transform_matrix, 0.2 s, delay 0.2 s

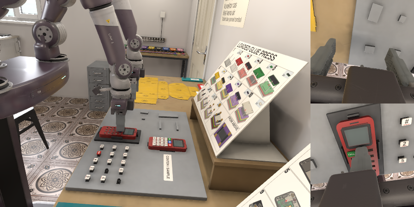R 384 -18 891, 0 0 -100, 0 -100 0, 0. L 403 218 942, 1 0 -100, 0 -100 0, 94. Base. Camera 502 -679 1274, 0 92 -39, 100 3 7
right matrix: 1.000 -0.001 -0.002 0.384 -0.001 -1.000 -0.004 -0.018 -0.002 0.004 -1.000 0.891; gripper: 0.000
left matrix: 1.000 -0.001 0.010 0.403 -0.001 -1.000 -0.002 0.218 0.010 0.002 -1.000 0.942; gripper: 0.094
base: 0.000 0.000 0.000

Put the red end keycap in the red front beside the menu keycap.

right matrix: 1.000 -0.002 -0.001 0.358 -0.002 -1.000 -0.003 -0.086 -0.001 0.003 -1.000 0.909; gripper: 0.019
left matrix: 1.000 -0.001 0.011 0.403 -0.001 -1.000 -0.002 0.218 0.011 0.002 -1.000 0.943
